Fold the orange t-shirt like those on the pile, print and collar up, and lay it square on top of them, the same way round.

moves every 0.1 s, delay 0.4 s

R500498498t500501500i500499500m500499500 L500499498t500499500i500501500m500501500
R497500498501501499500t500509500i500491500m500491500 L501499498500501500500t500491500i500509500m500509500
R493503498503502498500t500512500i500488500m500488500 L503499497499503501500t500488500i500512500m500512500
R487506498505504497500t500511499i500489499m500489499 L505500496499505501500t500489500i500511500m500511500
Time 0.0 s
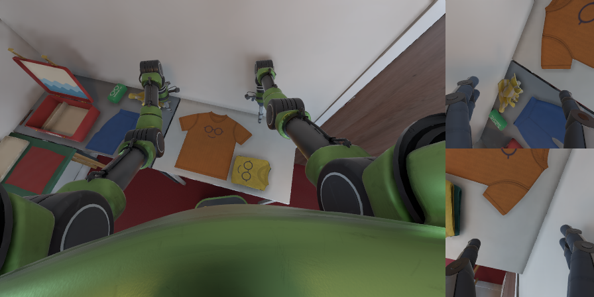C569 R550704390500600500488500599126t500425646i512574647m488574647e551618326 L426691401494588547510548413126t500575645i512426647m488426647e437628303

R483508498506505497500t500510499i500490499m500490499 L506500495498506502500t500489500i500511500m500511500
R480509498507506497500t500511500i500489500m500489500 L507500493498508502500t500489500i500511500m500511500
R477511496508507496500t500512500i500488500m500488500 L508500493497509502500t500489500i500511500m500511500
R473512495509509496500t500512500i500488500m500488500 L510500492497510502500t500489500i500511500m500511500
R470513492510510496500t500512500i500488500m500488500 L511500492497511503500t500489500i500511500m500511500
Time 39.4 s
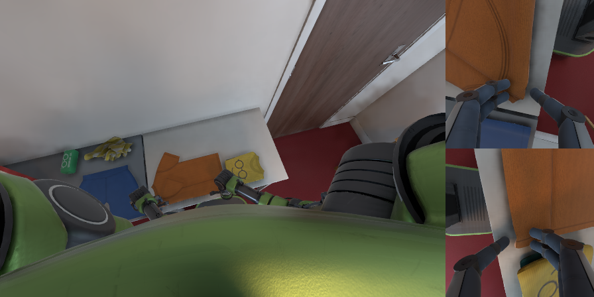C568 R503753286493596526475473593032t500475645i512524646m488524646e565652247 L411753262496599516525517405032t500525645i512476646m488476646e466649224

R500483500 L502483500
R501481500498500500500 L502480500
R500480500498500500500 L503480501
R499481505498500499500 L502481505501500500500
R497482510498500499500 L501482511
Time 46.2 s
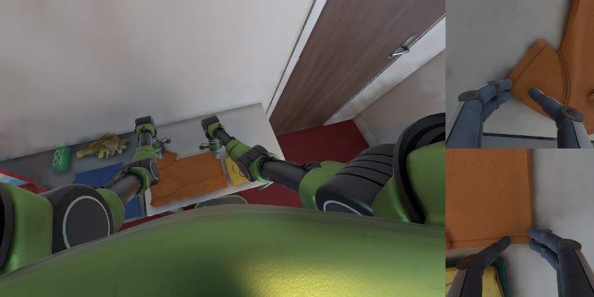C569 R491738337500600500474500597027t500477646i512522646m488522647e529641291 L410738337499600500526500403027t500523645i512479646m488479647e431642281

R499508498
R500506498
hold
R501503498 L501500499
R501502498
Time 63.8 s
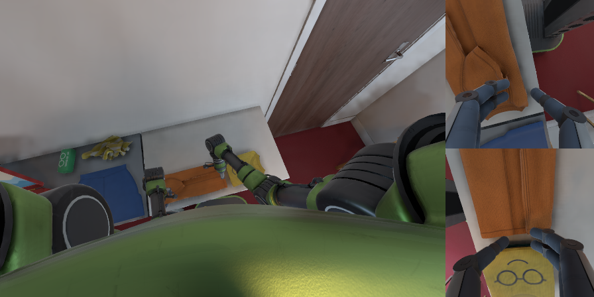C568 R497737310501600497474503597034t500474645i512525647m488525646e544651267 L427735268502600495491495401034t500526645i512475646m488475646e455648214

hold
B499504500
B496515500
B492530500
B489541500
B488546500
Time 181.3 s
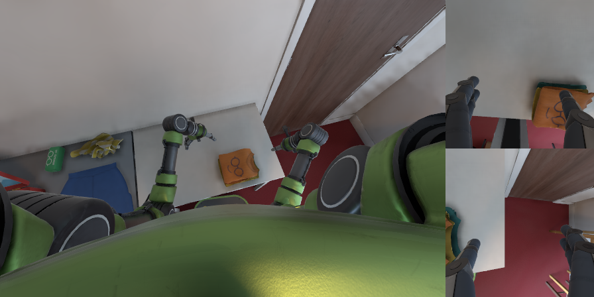C569 R585700337523589539588464532126t500425645i512574646m488574646e549652244 L469699336500600501597499526126t500575645i512426647m488426647e445653245

hold
hold
hold
hold
hold
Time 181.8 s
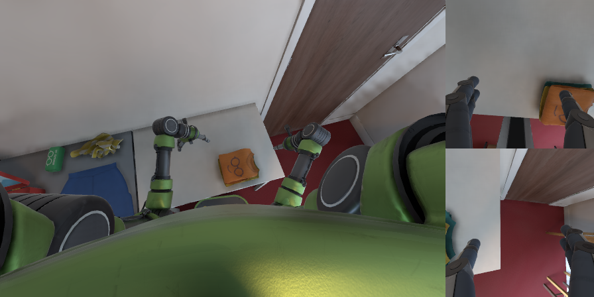C569 R586698337524588541587462531126t500425645i512574646m488574646e549652244 L463696333499600503597500526126t500575645i512426647m488426647e444653242

hold
hold
hold
hold
hold
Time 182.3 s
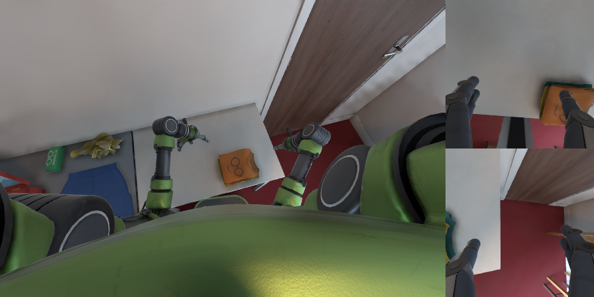C569 R586698337524588541587462531126t500425645i512574646m488574646e549652244 L463696333499600503597500526126t500575645i512426647m488426647e444653242

hold
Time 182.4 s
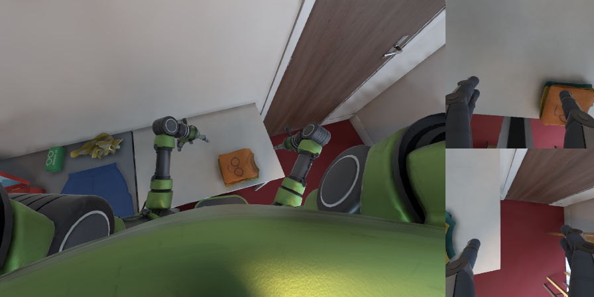C569 R586698337524588541587462531126t500425645i512574646m488574646e549652244 L463696333499600503597500526126t500575645i512426647m488426647e444653242

hold
hold
hold
hold
hold
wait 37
done
